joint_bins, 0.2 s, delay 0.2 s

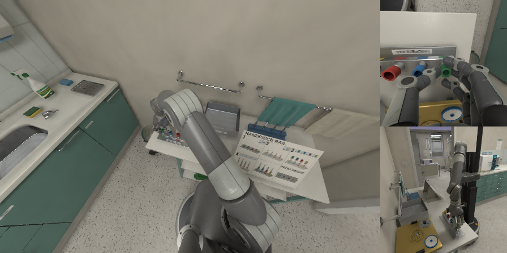R joints -57 56 -6 79 -1 48 -55, 447 550 90, 0 10 -100, 3 100 10, 21, tips 0 -17 174, 30 6 173, 0 26 179, -30 6 173. Torso joints 845. Base. Camera 8 180 903, 54 19 -82, 33 -95 0

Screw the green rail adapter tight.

112 132 107 128 143 131 194 10 128 129 128 128 127 128 128 127 127 128 128 128 128 128 128 128
